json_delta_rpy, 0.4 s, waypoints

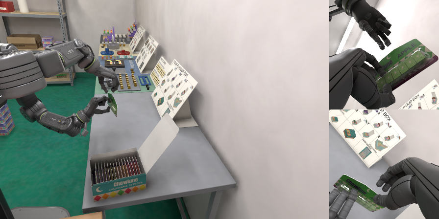R 501 150 277, 6 3 -100, 91 41 7, 13, tips 13 26 105, 20 52 105, 5 52 105, -9 34 56, -18 33 50. L 496 184 193, 90 43 -5, -5 -1 -100, 8, tips 14 -24 91, 16 -51 92, 6 -38 53, -9 -35 47, -18 -35 43. Base. Camera 666 -661 643, 8 87 -49, 100 -5 6

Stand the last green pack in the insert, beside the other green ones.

{"right": {"position": {"x": 0.4, "y": -0.4, "z": 0.4}, "grip": 0.16, "index": {"index_x": 0.0, "index_y": -0.6, "index_z": 0.6}, "middle": {"middle_x": 0.2, "middle_y": 0.8, "middle_z": -0.2}, "ring": {"ring_x": 0.0, "ring_y": 0.0, "ring_z": 0.1}, "little": {"little_x": 0.2, "little_y": 0.0, "little_z": 0.0}}, "left": {"position": {"x": -4.1, "y": -13.3, "z": 4.1}, "rotation": {"roll": 0.7, "pitch": -3.0, "yaw": 0.3}, "grip": 0.00, "thumb": {"thumb_x": 0.6, "thumb_y": -6.2, "thumb_z": -3.2}, "index": {"index_x": 0.4, "index_y": 9.2, "index_z": -4.8}, "middle": {"middle_x": 0.0, "middle_y": 0.5, "middle_z": 0.7}, "ring": {"ring_x": -0.2, "ring_y": -0.2, "ring_z": -0.2}, "little": {"little_x": 0.3, "little_y": 0.0, "little_z": -0.1}}, "base": {"forward": -0.1, "left": -0.1, "turn_left": 0.0}}
